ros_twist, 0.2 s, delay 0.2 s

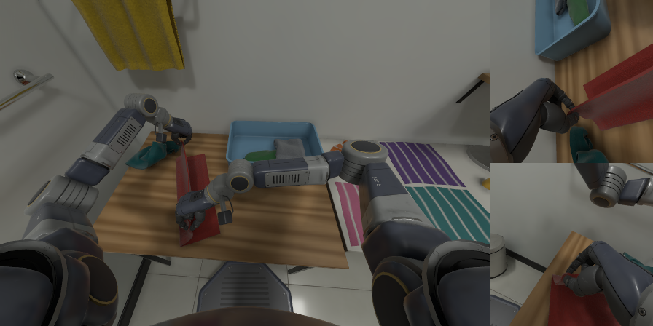R 258 167 111, -31 22 -93, 1 97 22, 0, tips 15 39 123, 16 56 125, 7 45 63, -10 43 56, -22 42 51. L 608 271 112, 11 32 -94, -47 85 23, 0, tips 16 -39 123, 17 -54 124, 7 -45 63, -10 -43 56, -22 -42 51. Base. Head 0 52. Camera 109 1 616, 61 0 -79, 0 -100 0

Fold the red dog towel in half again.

right_twist: {linear: {x: 0.014, y: -0.050, z: -0.054}, angular: {x: 0.19, y: 0.00, z: -0.04}}
right_gripper: {position: 0.000}
right_thumb: {thumb_x: 0.000, thumb_y: 0.000, thumb_z: 0.000}
right_index: {index_x: 0.000, index_y: 0.000, index_z: 0.000}
right_middle: {middle_x: 0.000, middle_y: 0.000, middle_z: 0.000}
right_ring: {ring_x: 0.000, ring_y: 0.000, ring_z: 0.000}
right_little: {little_x: 0.000, little_y: 0.000, little_z: 0.000}
left_twist: {linear: {x: 0.016, y: -0.048, z: -0.052}, angular: {x: 0.19, y: 0.09, z: 0.06}}
left_gripper: {position: 0.000}
left_thumb: {thumb_x: 0.000, thumb_y: 0.000, thumb_z: 0.000}
left_index: {index_x: 0.000, index_y: 0.000, index_z: 0.000}
left_middle: {middle_x: 0.000, middle_y: 0.000, middle_z: 0.000}
left_ring: {ring_x: 0.000, ring_y: 0.000, ring_z: 0.000}
left_little: {little_x: 0.000, little_y: 0.000, little_z: 0.000}
cmd_vel: {linear: {x: 0.000, y: 0.000}, angular: {z: 0.00}}
head: {pan: 0.00, tilt: 0.00}
